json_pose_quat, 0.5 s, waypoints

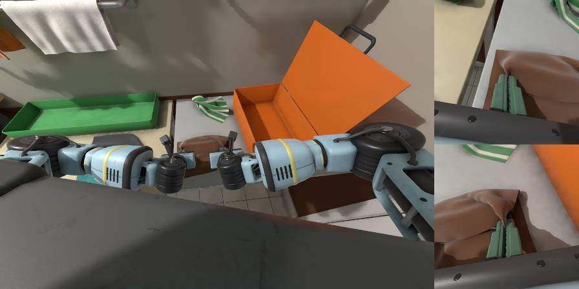R 476 34 803, 70 19 -68, 27 -96 2, 3. L 438 195 801, 69 20 -69, 29 -96 1, 2. Base. Head 9 57. Camera 178 11 1308, 53 9 -84, 16 -99 0
{"right": {"position": [0.476, 0.034, 0.803], "rotation": [0.048, -0.908, -0.130, -0.395], "gripper": 0.003}, "left": {"position": [0.438, 0.195, 0.801], "rotation": [0.054, -0.910, -0.136, -0.389], "gripper": 0.002}, "base": [0.000, 0.000, 0.000], "head": [0.162, 0.999]}

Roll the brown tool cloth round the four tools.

{"right": {"position": [0.492, 0.039, 0.802], "rotation": [0.046, -0.908, -0.135, -0.394]}, "left": {"position": [0.442, 0.196, 0.800]}, "base": [0.000, 0.000, -0.001], "head": [0.148, 0.999]}
